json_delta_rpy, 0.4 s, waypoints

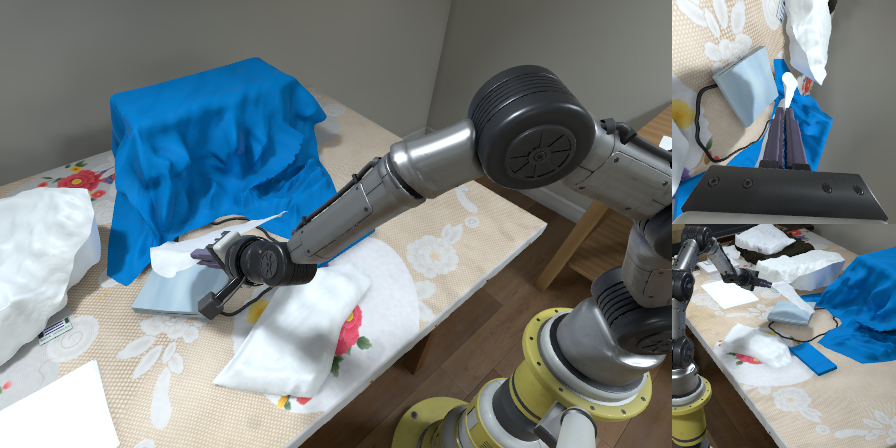R 505 398 192, 81 29 -51, 48 17 86, 2. Camera 63 450 658, 55 -44 -71, -62 -78 0

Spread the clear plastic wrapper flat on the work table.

{"arm": {"position": {"x": -1.6, "y": -9.1, "z": 6.5}, "rotation": {"roll": 0.2, "pitch": -0.1, "yaw": -1.9}, "grip": 0.00}}
